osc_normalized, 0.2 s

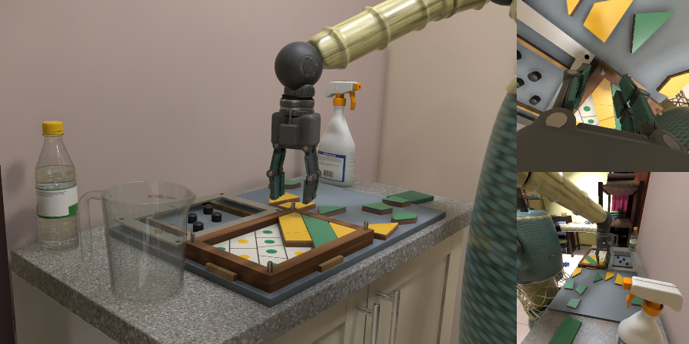R 567 71 83, -1 0 -100, -82 -57 1, 51. Camera -199 655 339, 81 -54 -23, -54 -84 3

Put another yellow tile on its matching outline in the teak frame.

[0.236, -0.153, -0.019, 0.007, 0.010, -0.212, 0.09]
